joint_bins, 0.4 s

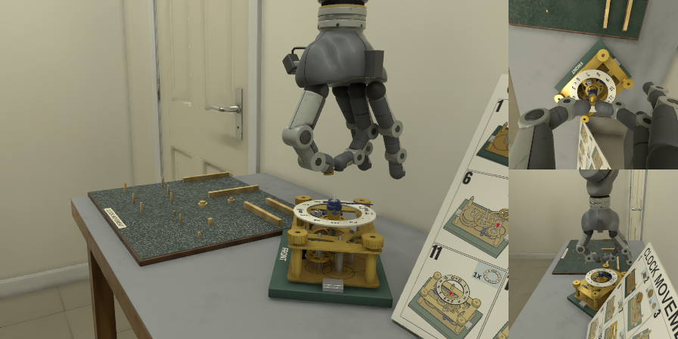R joints -24 42 -30 100 14 54 -41, 619 9 140, -1 0 -100, 99 11 -1, 5, tips 0 -16 158, 30 94 176, 0 12 160, -30 95 176. Torso joints 876. Base. Camera 267 -438 267, 45 86 -22, 89 -46 1

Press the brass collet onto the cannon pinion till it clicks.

132 132 130 128 131 123 125 0 128 128 128 128 128 128 128 128 128 128 128 128 128 128 128 128
